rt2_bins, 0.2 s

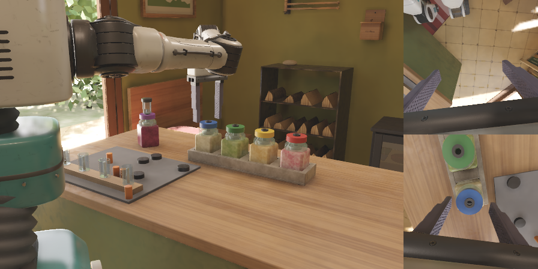R 477 -592 150, 0 0 -100, -30 95 0, 78. L 316 197 289, 0 0 -100, 0 100 0, 128. Base. Camera -701 -144 439, 91 -33 -27, -34 -94 0

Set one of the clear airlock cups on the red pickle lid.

0 116 147 141 128 128 153 152 128 128 128 128 128 128 0 128 128 128
